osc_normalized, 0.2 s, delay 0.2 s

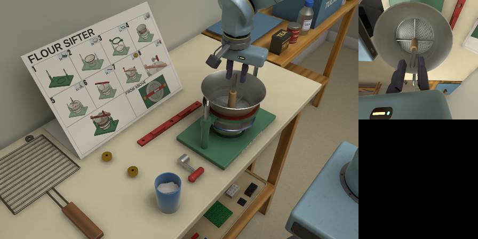R 465 89 1016, 0 0 -100, 97 26 0, 26. Camera 101 701 1509, 49 -55 -68, -75 -66 0

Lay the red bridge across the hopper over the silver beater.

[0.136, 0.126, 0.014, -0.008, 0.007, -0.079, 0.01]
